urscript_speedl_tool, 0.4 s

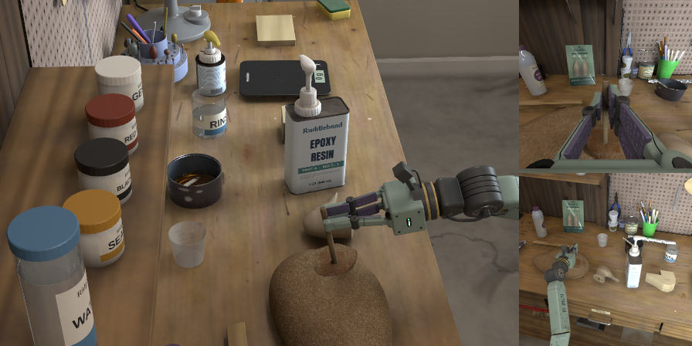R 120 920 1122, -98 21 -5, -5 0 100, 9. Base. Camera 1980, 0 59 81, 100 0 0

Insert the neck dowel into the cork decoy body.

speedl(in_tool([0.003, 0.000, 0.006, 0.00, 0.00, 0.00]), a=5)
rq_move(254)
set_base([0.000, 0.000, 0.000])
